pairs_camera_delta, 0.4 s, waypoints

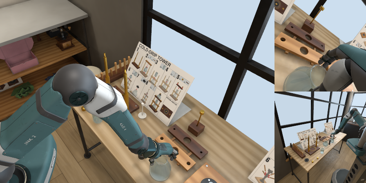R 103 288 975, 0 72 70, 94 -24 25, 72, tips 15 3 125, 21 90 126, 4 90 125. Base. Camera 993, 0 -72 -70

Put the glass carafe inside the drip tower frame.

position x=+0 y=+0 z=+0 rotation rx=+0.0 ry=+0.1 rz=+0.0 grip=-7 thumb thumb_x=+0 thumb_y=+3 thumb_z=+0 index index_x=+0 index_y=-4 index_z=+0 middle middle_x=+0 middle_y=-5 middle_z=+0 | base forward=+0 left=+0 turn_left=+0.0
